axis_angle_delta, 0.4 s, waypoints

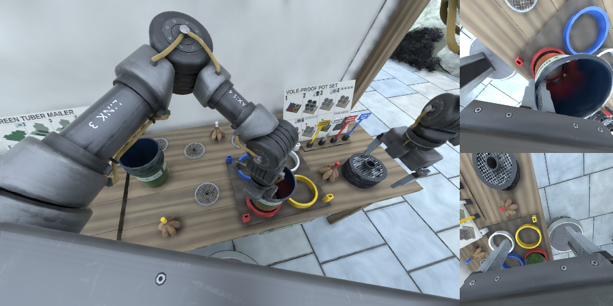R 462 -409 316, 0 0 -100, -94 -34 0, 110. L 368 -54 210, 9 -6 -99, 81 -58 11, 9. Base. Camera 124 11 751, 60 9 -80, 14 -99 0

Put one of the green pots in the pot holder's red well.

right position: 0.0 0.0 0.0
left position: 0.1 0.2 -1.2; rotation: 0.20 0.71 0.67 0.4; gripper: 0.0
base: 0.0 0.0 0.0
